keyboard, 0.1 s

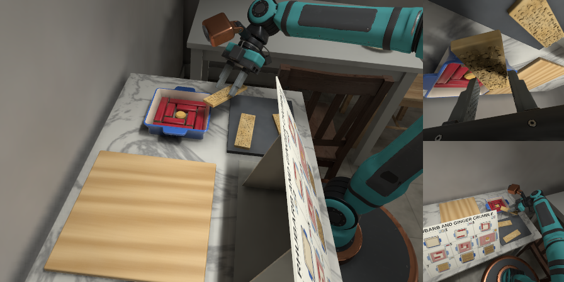R 80 509 746, -43 74 -51, 68 -10 -72, 42. Base. Camera 606, 5 69 72, 100 -7 0

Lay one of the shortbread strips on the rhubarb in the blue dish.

> a8 s3 q4 x6
